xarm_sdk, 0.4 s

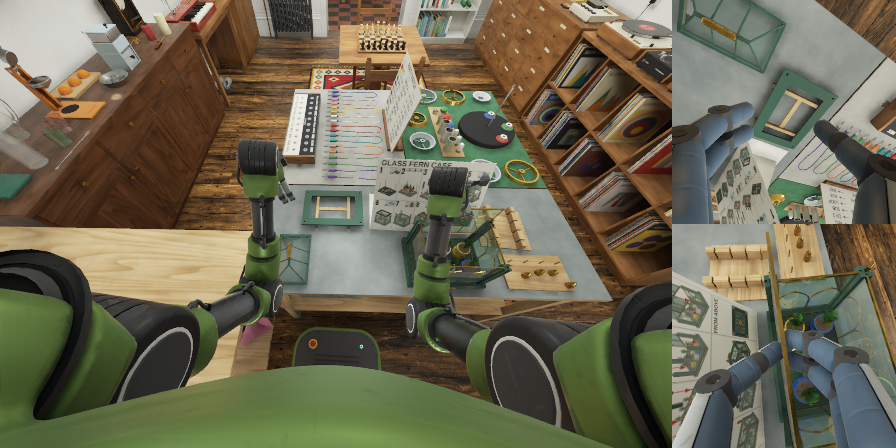R 518 -384 255, -10 -61 -79, -99 5 9, 0, tips 0 -8 144, 12 6 146, -12 6 146. L 550 188 287, 13 -12 -98, 90 42 6, 55, tips 0 36 145, 12 -36 147, -12 -36 146. Base. Camera 102 3 846, 51 3 -86, 5 -100 0
right.set_servo_cartesian([518.2, -383.8, 254.7, 173.4, -37.5, -88.6])
right.set_gripper_position(0)
right.move_thumb(0.0, -7.7, 144.0)
right.move_index(11.5, 6.4, 145.6)
right.move_middle(-11.5, 6.4, 146.3)
left.set_servo_cartesian([550.4, 188.3, 287.5, 176.3, 9.4, 114.6])
left.set_gripper_position(371)
left.move_thumb(0.0, 36.4, 145.0)
left.move_index(11.5, -35.6, 146.8)
left.move_middle(-11.5, -35.7, 146.3)
base.move(0.0, 0.0, 0.0)

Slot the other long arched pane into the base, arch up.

right.set_servo_cartesian([518.1, -382.9, 179.4, 173.6, -37.4, -88.6])
right.move_thumb(0.0, 10.4, 134.9)
right.move_index(11.5, -9.5, 136.8)
right.move_middle(-11.5, -9.2, 138.3)
left.set_servo_cartesian([550.5, 188.4, 287.4, 176.3, 9.4, 114.6])
left.set_gripper_position(372)
left.move_thumb(0.0, 36.6, 145.1)
left.move_index(11.5, -35.9, 146.8)
left.move_middle(-11.5, -35.6, 146.4)
base.move(0.0, 0.1, 0.0)
